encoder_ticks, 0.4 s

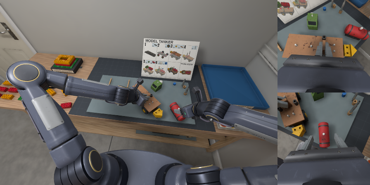R joints 74 33 85 135 99 -36 35, 402 -187 933, 48 26 -84, 48 -88 0, 72. L joints 30 47 56 125 62 -28 66, 464 14 923, 51 -51 -69, -71 -71 0, 8. Torso joints 495. Base. Camera 47 9 1501, 61 8 -79, 12 -99 0
2885,2429,3012,3587,3169,1637,2450,72,2384,2580,2686,3474,2757,1725,2795,8,495,0,0,2048

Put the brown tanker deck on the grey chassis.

2885,2429,3011,3587,3169,1637,2450,72,2386,2581,2687,3475,2755,1726,2795,23,495,0,0,2048
